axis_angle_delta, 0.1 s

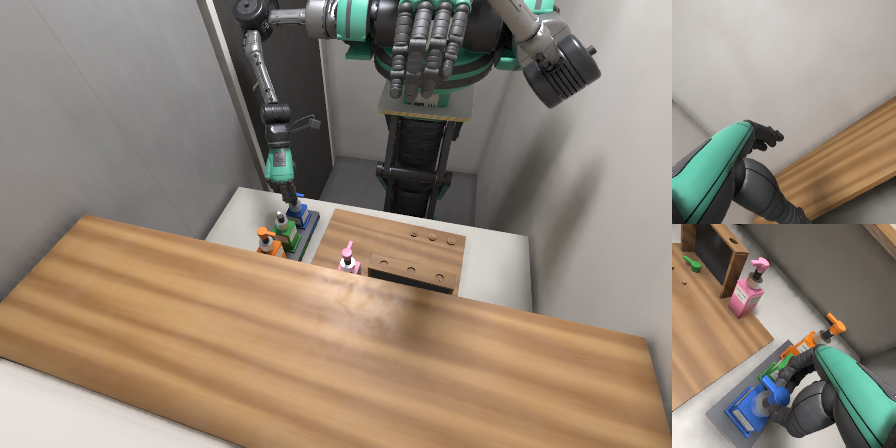R 392 -316 159, -2 1 -100, 96 28 -2, 17, tips 16 30 124, 24 62 125, 6 62 124, -10 43 56, -21 41 51. L 582 2 624, 49 0 -87, -87 0 -49, 96, tips 15 12 123, 21 -106 124, 4 -106 125, -13 -107 122, -28 -104 102. Base. Camera 980 46 855, -57 -23 -78, -28 96 -8

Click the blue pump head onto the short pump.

right position: -0.1 -0.1 -0.3; rotation: -0.04 0.98 -0.21 0.3; gripper: 1.8; thumb: 0.0 -0.1 0.0; index: 0.0 0.1 0.0; middle: 0.0 0.1 0.0; ring: 0.0 0.0 0.0; little: 0.0 0.0 0.1
left position: 0.0 0.0 0.0; thumb: 0.0 0.0 0.0
base: 0.0 0.0 0.0
